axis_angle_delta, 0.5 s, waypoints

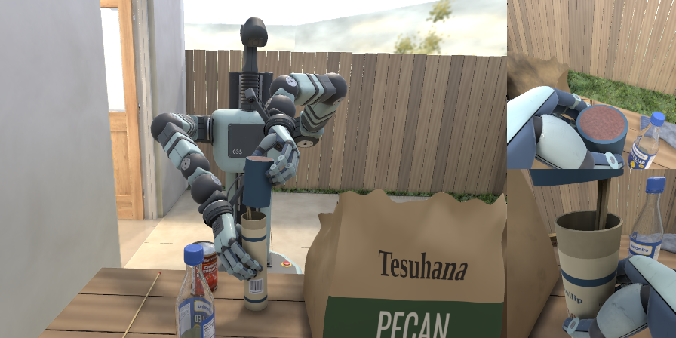R 722 45 96, 17 76 -63, 97 -23 -2, 34, tips 14 15 104, 19 59 105, 3 64 105, -11 63 102. L 717 45 275, 54 -58 -61, -73 -69 1, 45, tips 14 -9 105, 17 -67 105, 3 -66 105, -11 -63 102. Camera 1269 41 408, -97 -1 -23, -2 100 2

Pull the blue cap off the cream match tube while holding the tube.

right position: 0.0 0.0 0.0; gripper: 3.5; thumb: 0.0 -0.1 0.0; index: 0.0 0.1 0.0; middle: 0.0 0.1 0.0; ring: 0.0 0.1 0.0
left position: -0.2 0.1 4.0; rotation: 0.50 -0.80 -0.32 0.5; gripper: 3.1; thumb: -0.1 -3.6 -1.0; index: -0.1 2.2 -0.5; middle: 0.0 1.2 -0.3; ring: 0.1 0.5 -0.1
